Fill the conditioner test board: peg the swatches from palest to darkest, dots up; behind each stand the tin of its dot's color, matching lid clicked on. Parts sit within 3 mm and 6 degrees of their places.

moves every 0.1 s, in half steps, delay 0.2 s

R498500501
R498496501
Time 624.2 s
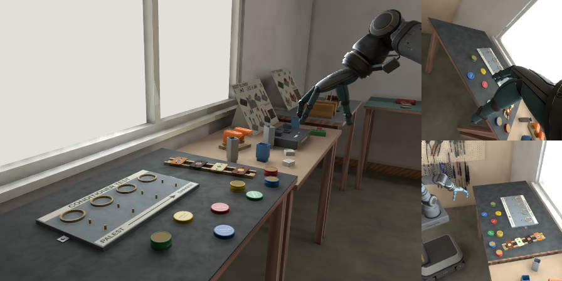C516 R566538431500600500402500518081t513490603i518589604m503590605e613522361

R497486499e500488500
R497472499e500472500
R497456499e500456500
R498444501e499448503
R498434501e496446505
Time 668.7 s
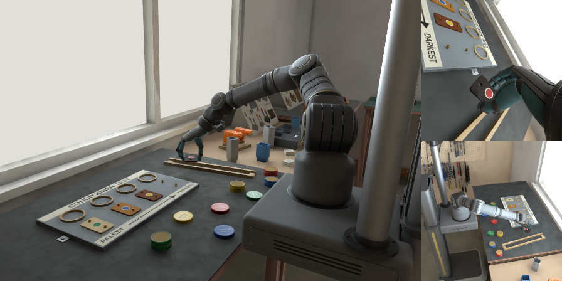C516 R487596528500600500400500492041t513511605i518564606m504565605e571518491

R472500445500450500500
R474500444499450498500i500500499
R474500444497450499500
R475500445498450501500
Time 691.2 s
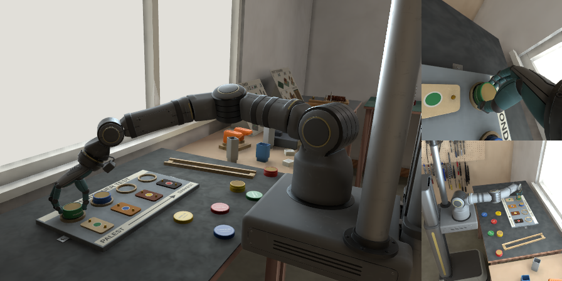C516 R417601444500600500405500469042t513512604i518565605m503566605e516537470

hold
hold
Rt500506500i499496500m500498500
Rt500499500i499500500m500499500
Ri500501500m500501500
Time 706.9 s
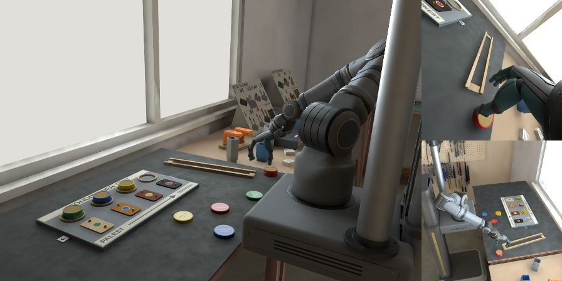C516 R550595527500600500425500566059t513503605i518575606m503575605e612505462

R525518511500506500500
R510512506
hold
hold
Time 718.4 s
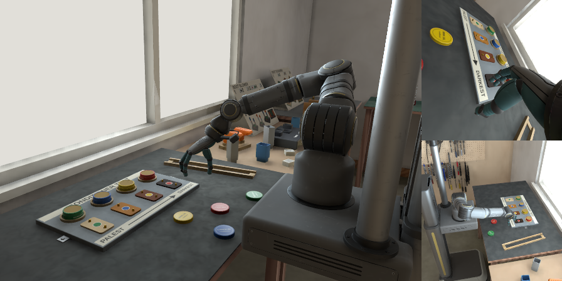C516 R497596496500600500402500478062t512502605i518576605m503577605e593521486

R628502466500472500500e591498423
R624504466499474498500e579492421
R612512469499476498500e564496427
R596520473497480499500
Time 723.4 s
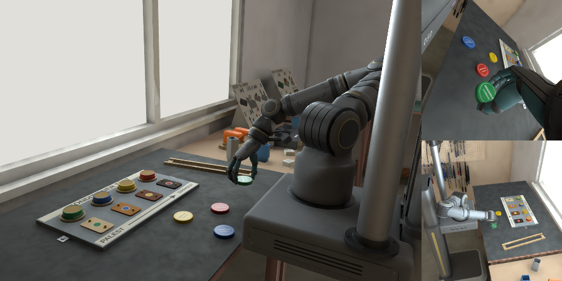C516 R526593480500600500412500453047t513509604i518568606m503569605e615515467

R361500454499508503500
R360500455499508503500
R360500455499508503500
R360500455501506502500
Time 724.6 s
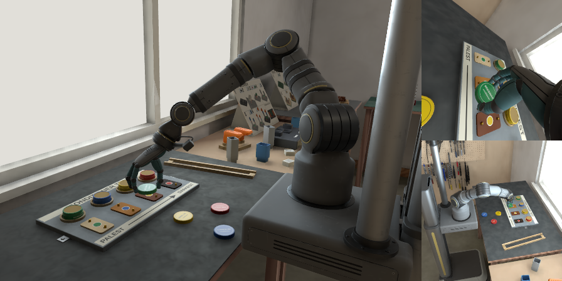C516 R459592458501600500407500463047t513509604i518568606m503569605e550503480

R363500458501506502500e396560466
R366504458501508502500e404578471
R377508461e413588470
R391516465501506502500e423604476
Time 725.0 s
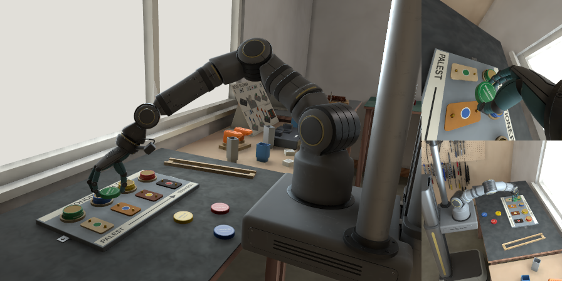C516 R437592450500600500406500466047t513509604i518568606m503569605e532509473

R416522476e444614489
R444528489501504502500e462608499
R470526501e481580504
hold
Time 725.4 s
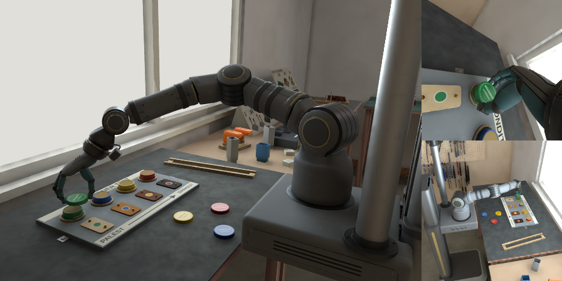C516 R419594444500600500405500468047t513509604i518568606m503569605e519525470

R497506502500502500500
hold
R501500502
hold
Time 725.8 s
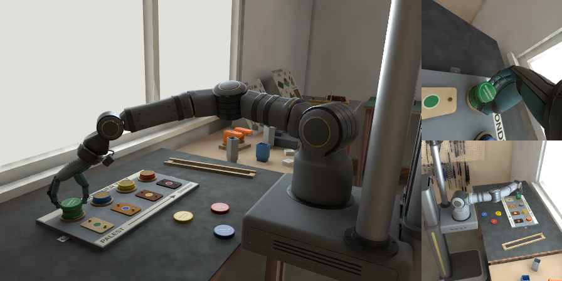C516 R417597444500600500405500469047t513509604i518568606m503569605e516535470

hold
hold
hold
R503498501
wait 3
R503506501
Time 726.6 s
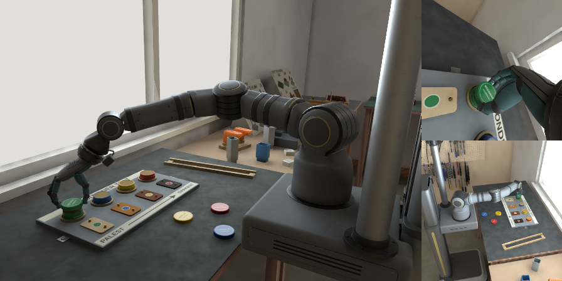C516 R417597444500600500405500469047t513509604i518568606m503569605e516534470

R503514501
R503520501
R501520502
R501514502
hold
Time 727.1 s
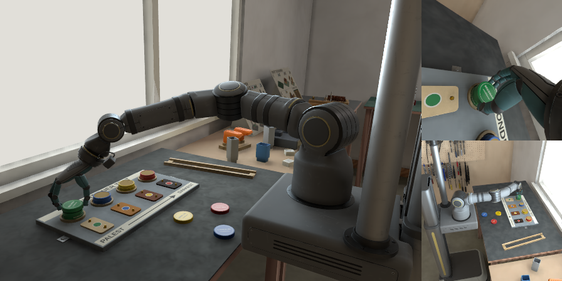C516 R417598444500600500405500469047t513509604i518568606m503569605e516535470

hold
hold
Rt500505500i499496499m500499500
Rt500502500i500499500
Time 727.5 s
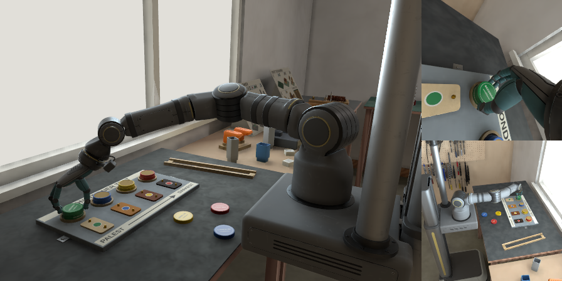C516 R417600444500600500405500469047t513509604i518568606m503569605e516536470

Rt500499500i500501500m500501500
Rt500499500i500501500
Rt500498500i500502500m500502500
Rt500497500i500502500m500503500
Rt500496500i500504500m500504500
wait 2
Rm500501500
R500496500
R500484500
R501470502t500501500e499480498
R501472502e503476498
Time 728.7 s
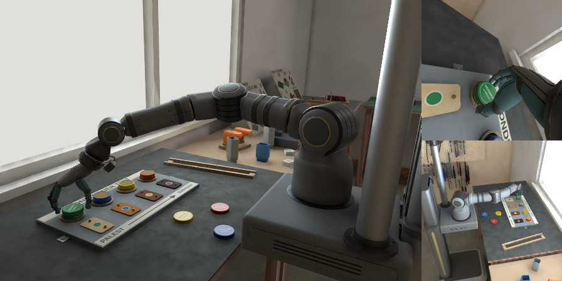C516 R417600444500600500405500469058t512504604i518574605m503574605e516536470

Re501482497
hold
hold
hold
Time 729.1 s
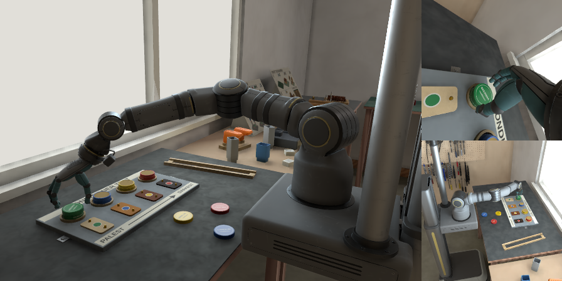C516 R417597444500600500405500470057t512504604i518574605m503574605e517533470

R501498502t500507500i500495500m500494500
Rt500512500i500489500m500489500
Rt500513500i500489500m500488500
Rt500511500i500489500m500489500
Rt501507499i499495499m500498499
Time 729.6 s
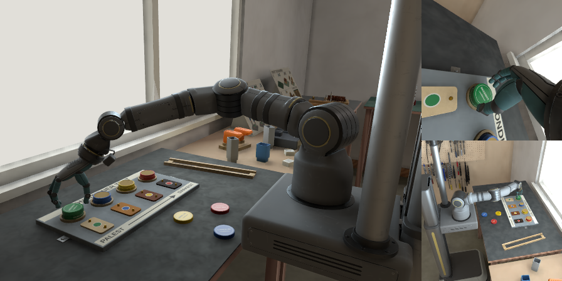C516 R417596444500600500405500469047t512509604i518570606m503569605e517533470

Rt500499500i500498500m500499500
Rt500502500i500498500m500498500
Rt501510498i500492498m500495499
Rt500501500i500498500m500499500
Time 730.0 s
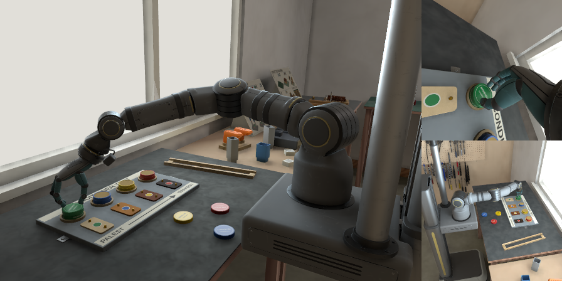C516 R417596444500600500405500469029t513519604i518560605m503561605e517533470

Rt500505499i500496499m500498500
R500502500t501514496i499491498m500495499
R500506500t500501500i500499500m500500501
R500510500t499494502i500505501
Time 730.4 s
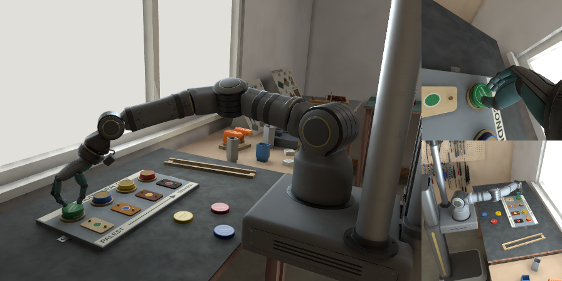C516 R417596444500600500405500469022t513523604i518556605m503558605e517533470

R501512502m500503501
R501514502e499516503
R501514502t500497500
R501520502
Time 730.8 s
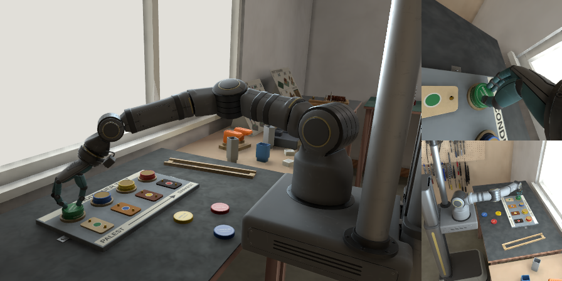C516 R417598444500600500405500469022t513523604i518557605m503558605e516534470

R501524502t500497500
R501526502t500496501i500501501
R501532502m500501501
R504536502t500496501
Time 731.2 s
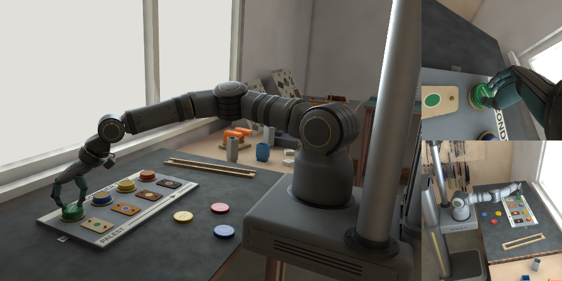C516 R417598444499600499405499470023t513522604i518557605m503558605e516535470

R504540502t500495501i500502501
R507546503m500502501
R496504500500500500500t501495502
Rt501494502i500503501
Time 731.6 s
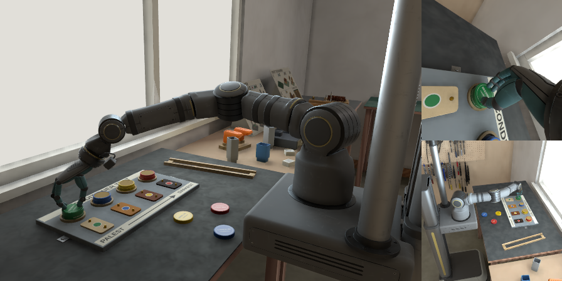C516 R417598444499600499405498470023t512522604i518557605m503558605e516535470

hold
R498504501
Ri500500499m500499500
Ri500499499
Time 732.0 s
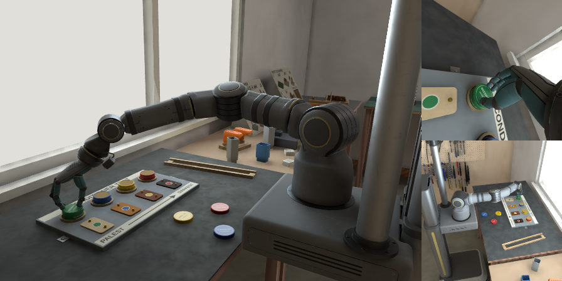C516 R416598444499600499405499470027t513520605i518559606m503559606e516535470

R501504502t500494500i500501499m500502499
R504496502502500499500t500487500i500507500m500508500
R512486500502496496500t500480499i500513500m500513500
R531472498502490499500t500474498i500516500m500517500e519464517
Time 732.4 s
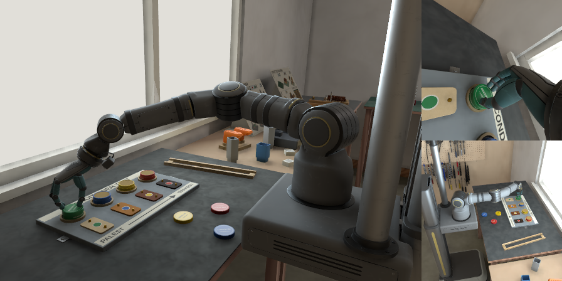C516 R416598444499600499405499470028t513519605i518560605m503559605e516535470

R554464493502482499500t500488499e537454531
R585468491500472500500t500499500m500507500e557452550
R609478489499464498500m500502500e575462560
R626488488499460498500t500504500e584462559
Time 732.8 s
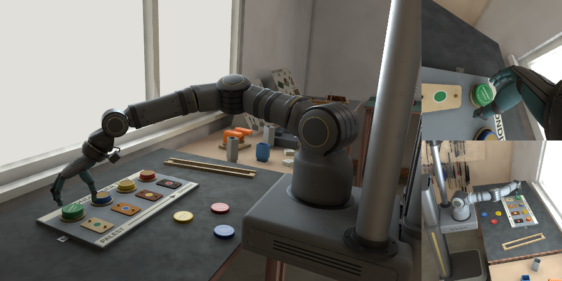C516 R422594443500600500407500464067t513497604i518576605m503576605e519531472

R634494486499456498500e588474557
R635498485499456498500t500501500e588478550
R637500484499454498500e588480543
R637500484499456498500
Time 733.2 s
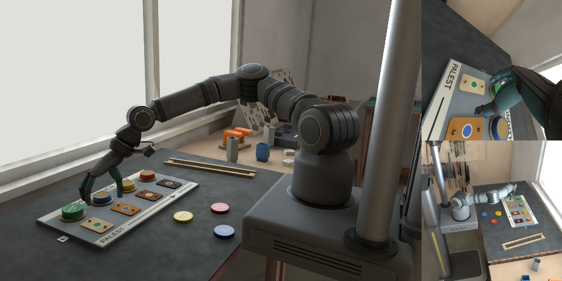C516 R441592441500600500417500444063t513501604i518577605m503577605e531524481

R637500484499456498500e588486531
R635500485499456498500e591490528
R635498485499454498500e589492521
R635498485499454498500e587488513
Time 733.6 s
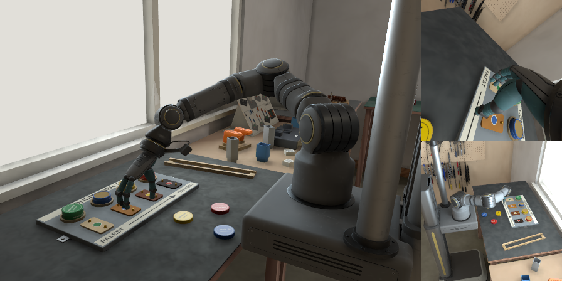C516 R464592439500600500433500426063t513502604i518577605m503577605e546521488

R635498485499454498500e589494510
R634500486500454500500e589496505
R632502484500456500500e588494499
R626508486499458498500e579494495
